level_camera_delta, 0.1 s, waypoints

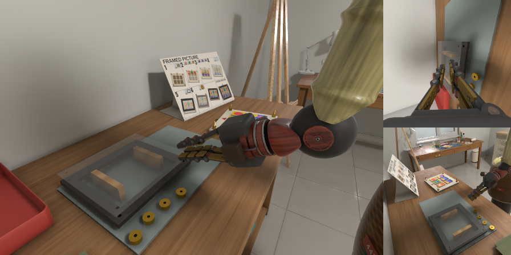R -15 255 401, -74 44 52, 40 90 -18, 13. Base. Camera 1218, -1 44 90, 100 1 0

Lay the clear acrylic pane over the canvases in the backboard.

R464546455505501521500 B500500500
